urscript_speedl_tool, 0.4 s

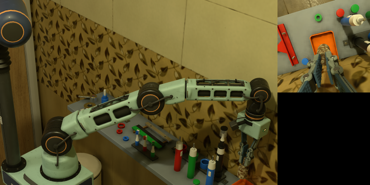R 409 998 1270, -1 100 1, -65 -2 76, 11. Base. Camera 1181, 2 50 86, 100 -3 0

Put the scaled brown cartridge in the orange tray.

speedl(in_tool([-0.018, -0.002, 0.138, 0.01, 0.00, 0.02]), a=5)
rq_move(255)
set_base([0.000, 0.000, 0.000])
